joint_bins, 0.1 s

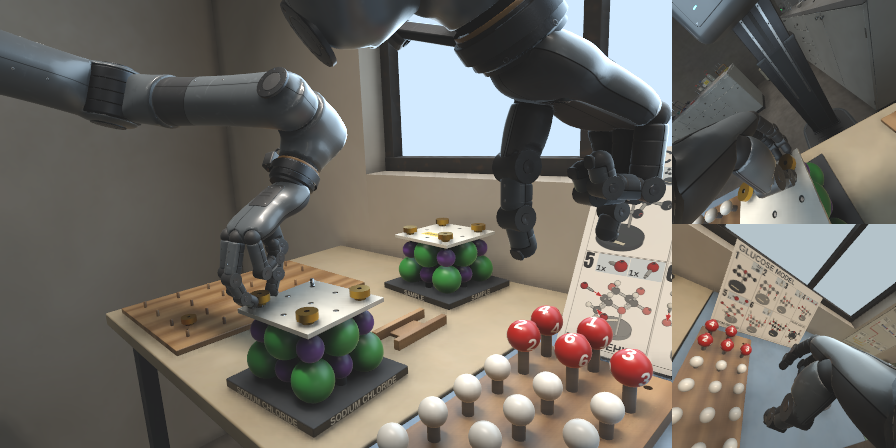R joints 47 111 -71 133 46 -48 86, 502 -400 244, 0 0 -100, 92 -40 0, 40, tips 17 8 124, 27 84 125, 6 44 75, -13 40 67. L joints 68 26 -72 87 109 -90 -97, 428 -39 132, -1 -1 -100, 98 20 -1, 24, tips 16 -28 123, 26 -69 125, 6 -69 125, -13 -42 57. Torso joints 735. Base. Camera 174 -570 329, 57 80 -20, 80 -59 -8

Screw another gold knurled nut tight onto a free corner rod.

128 128 128 128 128 128 128 105 128 128 128 128 128 128 128 128 128 128 128 128 123 142 128 145 122 155 164 64 128 128 128 128 128 128 128 128 128 128 128 128 128 128 128 128
